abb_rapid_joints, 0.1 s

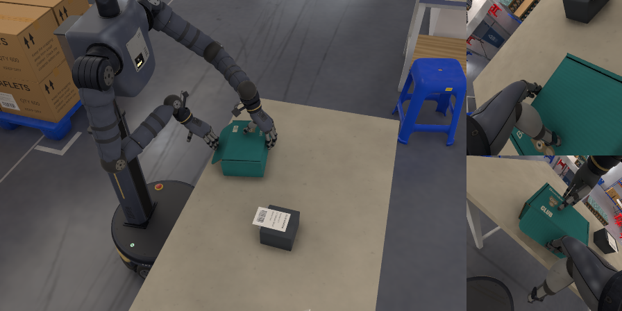R joints -1 14 -59 118 -22 -88 57, 306 -3 56, -8 0 -100, 100 3 -8, 96, tips 15 -12 123, 21 105 125, 4 105 125, -13 107 122, -28 104 102. L joints 44 15 -62 82 33 -75 37, 534 18 83, -26 6 -96, -91 31 27, 96, tips 15 11 123, 21 -106 124, 4 -107 125, -13 -106 121, -28 -104 102. Torso joints 822. Base. Camera 800 -1213 1264, -20 68 -71, 97 22 -7
T_ROB_R: MoveAbsJ [-1.3,14.0,-59.3,117.8,-21.5,-87.7,56.8], vmax, fine, tool0;
T_ROB_R: g_MoveTo 96.0;
T_ROB_R: Set_thumb [14.9,-12.2,122.8];
T_ROB_R: Set_index [21.0,104.5,124.6];
T_ROB_R: Set_middle [4.1,105.1,125.2];
T_ROB_R: Set_ring [-12.8,107.0,121.6];
T_ROB_R: Set_little [-28.5,104.3,102.3];
T_ROB_L: MoveAbsJ [44.0,15.1,-62.3,81.6,32.8,-75.1,37.2], vmax, fine, tool0;
T_ROB_L: g_MoveTo 96.0;
T_ROB_L: Set_thumb [15.5,11.1,122.9];
T_ROB_L: Set_index [20.9,-105.6,123.9];
T_ROB_L: Set_middle [4.0,-106.6,125.1];
T_ROB_L: Set_ring [-12.9,-106.4,121.2];
T_ROB_L: Set_little [-28.3,-104.2,102.4];
Set_torso [821.7];
Set_base [0.0,0.0,0.0];

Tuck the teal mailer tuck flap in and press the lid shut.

T_ROB_R: MoveAbsJ [-2.8,16.3,-62.3,113.9,-29.5,-79.7,63.0], vmax, fine, tool0;
T_ROB_R: Set_thumb [14.9,-12.1,123.2];
T_ROB_R: Set_index [21.0,106.1,124.4];
T_ROB_R: Set_middle [4.0,106.4,125.4];
T_ROB_R: Set_ring [-12.9,106.4,122.0];
T_ROB_R: Set_little [-28.0,103.8,102.5];
T_ROB_L: MoveAbsJ [44.6,14.6,-62.0,80.5,34.1,-75.9,36.5], vmax, fine, tool0;
T_ROB_L: Set_thumb [15.3,11.9,122.4];
T_ROB_L: Set_index [20.9,-106.2,124.0];
T_ROB_L: Set_middle [4.1,-106.0,124.8];
T_ROB_L: Set_ring [-12.9,-106.6,121.2];
T_ROB_L: Set_little [-28.4,-104.3,102.5];
Set_torso [820.8];
